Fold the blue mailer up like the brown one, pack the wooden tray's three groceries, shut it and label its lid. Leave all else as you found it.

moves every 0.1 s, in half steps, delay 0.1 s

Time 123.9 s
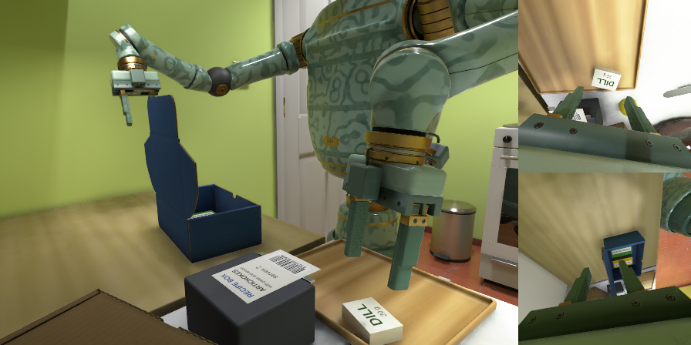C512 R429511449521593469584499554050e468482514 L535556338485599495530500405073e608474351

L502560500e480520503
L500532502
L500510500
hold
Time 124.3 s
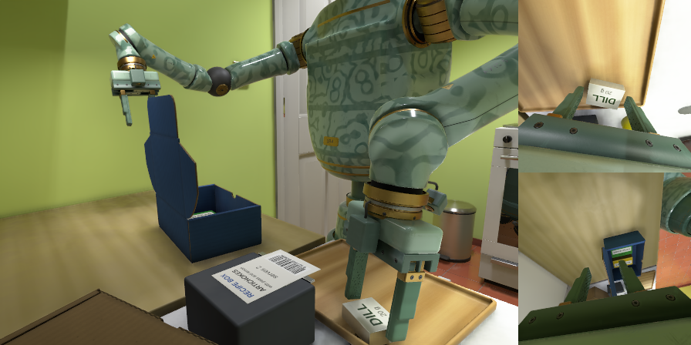C512 R429511449521593469584499554050e468482514 L535567338485599495530500404073e605477351

L502498500500500500497
hold
L500498502
L500500502500500500497
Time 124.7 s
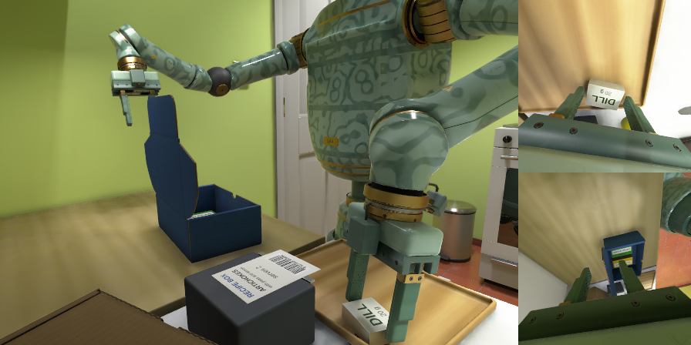C512 R429511449521593469584499554050e468482514 L535567338485599495530500404070e605477351

hold
L500498500500500500497
hold
L500498500500500500497
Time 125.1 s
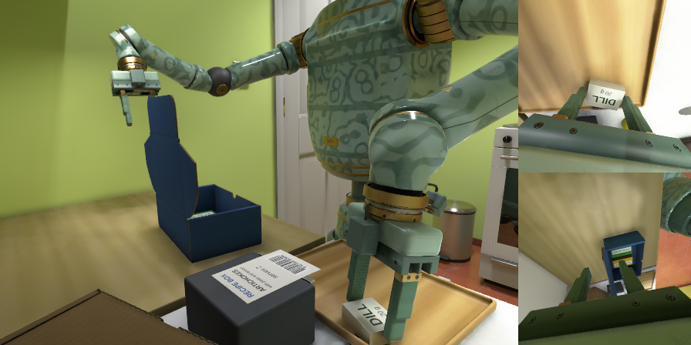C512 R429511449521593469584499554050e468482514 L535567338485599495529500404064e605477351

hold
L500500502500500500497
hold
L500500502500500500497
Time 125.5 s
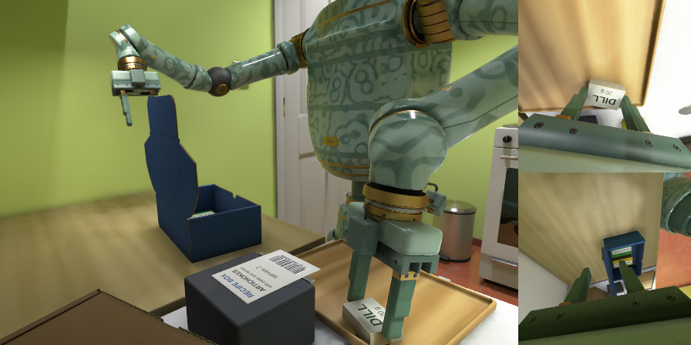C512 R429511449521593469584499554050e468482514 L535567338485599495530500404059e605477351

hold
hold
L502500500500500500497
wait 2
L500456500500498500500
L498410502500494500500
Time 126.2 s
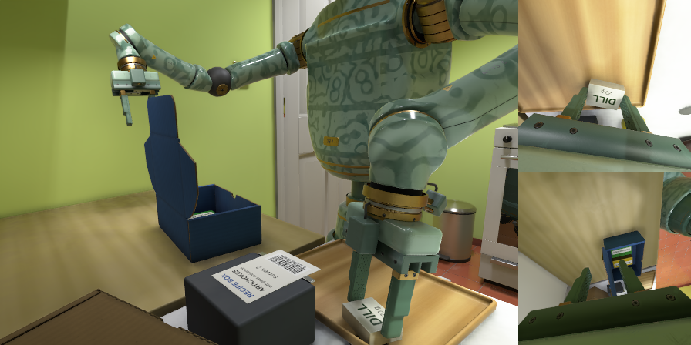C512 R429511449521593469584499554050e468482514 L535564338486599495530500405058e606476351

L493390509500494500500
L485396521500494500500
L466420542500492500500
L447446563500490500500
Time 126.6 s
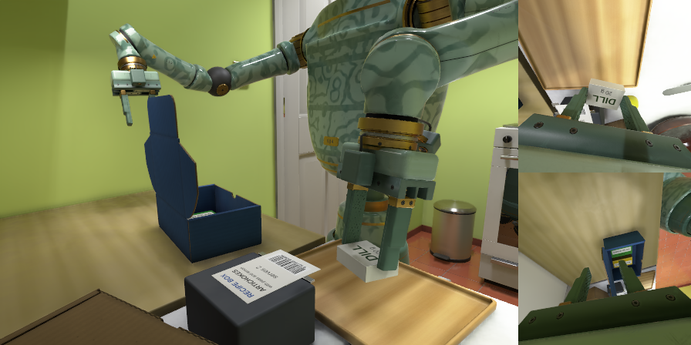C512 R429511449521593469584499554050e468481514 L531544342485599494535499406058e609469350

L433472577500492500500
L430490582502494500500
L430498584502494500500e421508502
L430498584500494500500e416508507
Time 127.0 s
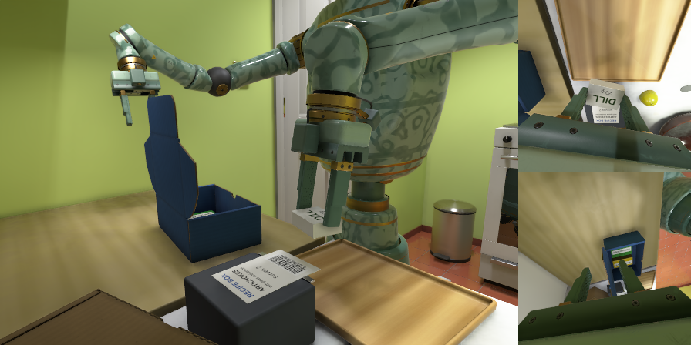C512 R429511449521593469584499553050e468482514 L517540359486599494540500408058e595471350

L430498584500494500500
L430500586500494500500
L430502584500492502500
L430502584500492502500
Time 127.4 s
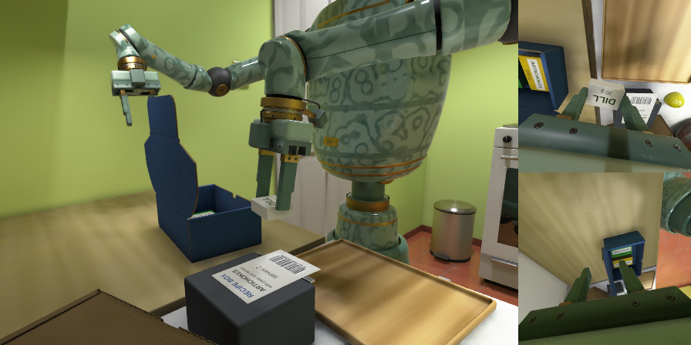C512 R429511449521593469584499554050e468482514 L502540376486599493545499411058e576474354

L430504584500494500500
L432504583500496500500
L430506586500494502500
L430506584500494502500
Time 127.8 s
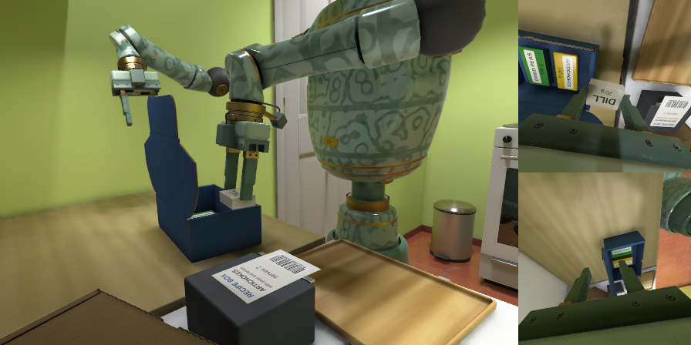C512 R429511449521593469584499554050e468482514 L487542394487599492549499413058e557476363

L432508581500494500500
L437516576500494500500
L457548551500496502500
L481580523
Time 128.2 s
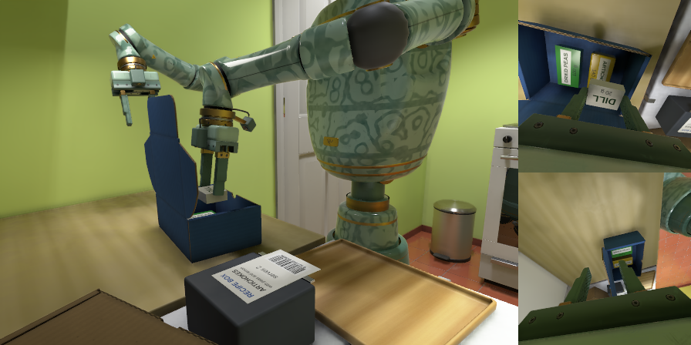C512 R429511449521593469584499554050e468482514 L474547409488599491552499415058e543479377

L499584504
L502568498
L502538498
L502512500500500500508
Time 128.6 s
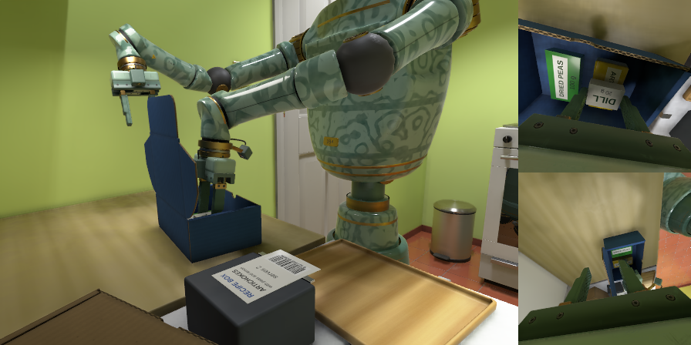C512 R429511449521593469584499554050e468482514 L474560409487599492552500415059e543487381

hold
hold
hold
hold
hold
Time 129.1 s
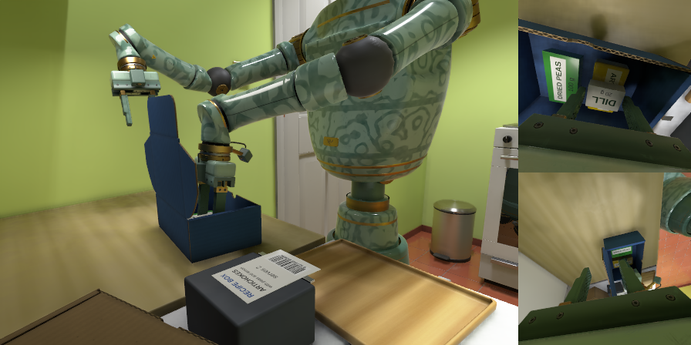C512 R429511449521593469584499554050e468482514 L474561409487599492552500415066e543487381

hold
L500454500
L502412498500500500483
L508402489500504502500
L517420479501510504500
